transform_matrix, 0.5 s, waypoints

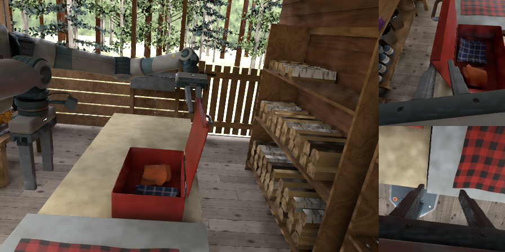R 417 -225 1001, 0 1 -100, 10 -100 -1, 80. L 779 242 1082, 22 -67 -71, -94 -34 4, 28. Base. Camera 806 -816 1386, -4 94 -33, 99 8 9
right matrix: 0.995 0.099 -0.002 0.417 0.099 -0.995 0.007 -0.225 -0.001 -0.007 -1.000 1.001; gripper: 0.080
left matrix: 0.269 -0.939 0.216 0.779 -0.657 -0.343 -0.671 0.242 0.704 0.039 -0.709 1.082; gripper: 0.028
base: 0.000 0.000 0.000

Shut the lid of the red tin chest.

right matrix: 0.995 0.102 -0.005 0.418 0.102 -0.995 0.005 -0.224 -0.004 -0.005 -1.000 1.001
left matrix: -0.284 -0.942 0.179 0.709 -0.740 0.096 -0.666 0.227 0.610 -0.322 -0.724 1.082; gripper: 0.037
